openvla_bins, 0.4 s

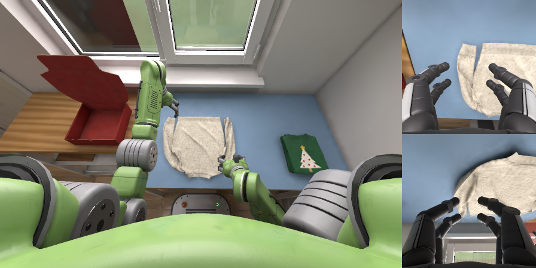R 127 120 655, -1 -11 99, -100 3 -1, 33, tips 18 -25 146, 18 24 147, -18 24 147, -18 -24 146. L -177 -110 762, 0 47 88, 100 -2 1, 72, tips 19 44 146, 18 -45 147, -18 -44 147, -18 44 147. Base. Head 0 62. Camera 742, 0 -47 -88

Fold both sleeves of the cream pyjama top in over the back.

129 128 128 129 128 134 67 128 128 128 128 128 128 128 128 128 128 128 128 127 123 131 128 130 132 146 128 128 128 128 128 128 128 128 128 128 128 128 128 128 128 128 128
